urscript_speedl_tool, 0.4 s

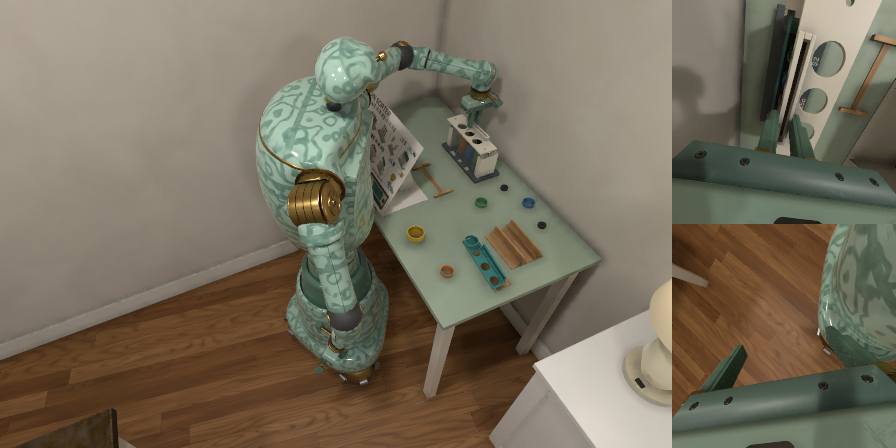R -158 1476 618, -41 91 3, 40 15 91, 110. L 433 1040 1326, -1 100 -1, -94 -1 -35, 16. Base. Camera 1956, -6 77 64, 100 8 0

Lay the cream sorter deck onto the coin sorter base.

speedl(in_tool([0.000, 0.000, 0.000, 0.00, 0.00, 0.00]), a=5) # right
rq_move(0) # right
speedl(in_tool([-0.002, -0.049, 0.019, 0.00, 0.00, 0.00]), a=5) # left
rq_move(234) # left
set_base([0.000, 0.000, 0.000])
